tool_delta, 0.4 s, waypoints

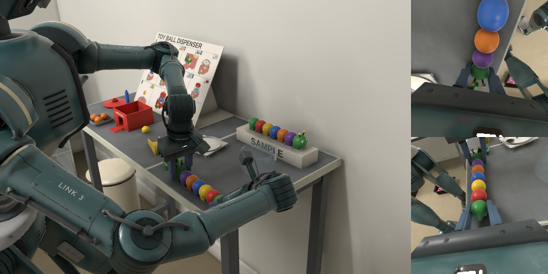R 7 551 788, -54 54 65, 77 -1 64, 33. L -99 553 939, -9 98 18, -85 1 -52, 37. Base. Camera 574, -2 43 90, 100 5 0

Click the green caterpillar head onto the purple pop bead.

R514504518501504498467 L516500496500506501463 B500500500
